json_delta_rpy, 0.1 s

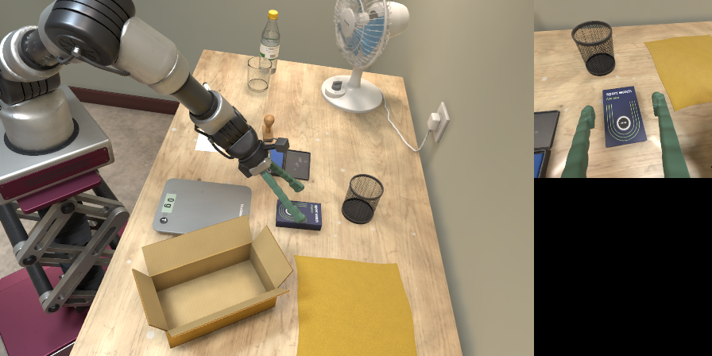R 441 -511 61, 45 -53 -71, -66 -74 13, 96. Camera -91 -944 814, 49 51 -71, 78 -62 9

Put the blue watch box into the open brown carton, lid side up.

{"arm": {"position": {"x": 2.2, "y": -1.4, "z": -3.7}}}
